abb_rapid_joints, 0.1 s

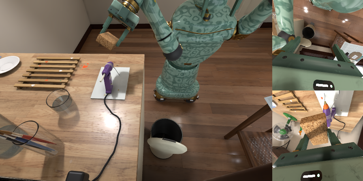R joints 123 -9 31 104 61 140 52, 577 -472 1101, 61 -54 -58, 25 82 -51, 61. L joints 170 -1 -77 64 -114 162 -168, 411 -34 1118, 0 0 -100, 0 100 0, 110. Torso joints 49. Camera 1052 -319 1381, -61 -9 -78, -8 100 -5
T_ROB_R: MoveAbsJ [122.9,-9.3,31.3,103.6,60.8,139.7,51.7], vmax, fine, tool0;
T_ROB_R: g_MoveTo 60.8;
T_ROB_L: MoveAbsJ [169.8,-0.9,-76.9,64.0,-113.8,161.5,-168.0], vmax, fine, tool0;
T_ROB_L: g_MoveTo 110.0;
Set_torso [49.4];

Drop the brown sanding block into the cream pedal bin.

T_ROB_R: MoveAbsJ [113.8,-10.7,21.2,107.3,67.5,138.4,59.6], vmax, fine, tool0;
T_ROB_R: g_MoveTo 51.1;
T_ROB_L: MoveAbsJ [169.8,-0.9,-76.8,64.0,-113.8,161.5,-167.9], vmax, fine, tool0;
